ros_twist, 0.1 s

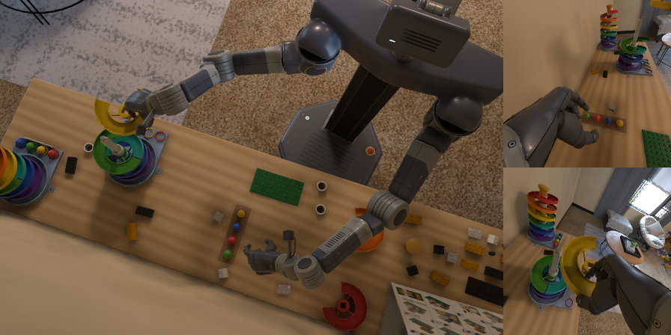R 492 -577 1091, 21 -4 -98, -4 -100 3, 20, tips 16 22 124, 16 70 125, 6 45 63, -10 43 56, -22 42 51. L 639 -88 977, -35 -30 -89, -70 72 3, 27, tips 15 -17 125, 15 -76 126, 6 -43 74, -10 -40 66, -22 -39 60. Base. Camera 677 -87 2250, -19 -11 -98, -49 87 0

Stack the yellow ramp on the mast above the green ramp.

right_twist: {linear: {x: 0.022, y: -0.007, z: -0.003}, angular: {x: 0.00, y: 0.00, z: 0.00}}
right_gripper: {position: 0.005}
right_thumb: {thumb_x: 0.000, thumb_y: 0.000, thumb_z: 0.000}
right_index: {index_x: 0.000, index_y: 0.000, index_z: 0.000}
right_middle: {middle_x: 0.000, middle_y: 0.000, middle_z: 0.000}
right_ring: {ring_x: 0.000, ring_y: 0.000, ring_z: 0.000}
right_little: {little_x: 0.000, little_y: 0.000, little_z: 0.000}
left_twist: {linear: {x: 0.000, y: 0.000, z: 0.000}, angular: {x: 0.00, y: 0.00, z: 0.00}}
left_gripper: {position: 0.027}
left_thumb: {thumb_x: 0.000, thumb_y: 0.000, thumb_z: 0.000}
left_index: {index_x: 0.000, index_y: 0.000, index_z: 0.000}
left_middle: {middle_x: 0.000, middle_y: 0.000, middle_z: 0.000}
left_ring: {ring_x: 0.000, ring_y: 0.000, ring_z: 0.000}
left_little: {little_x: 0.000, little_y: 0.000, little_z: 0.000}
cmd_vel: {linear: {x: 0.000, y: 0.000}, angular: {z: 0.00}}
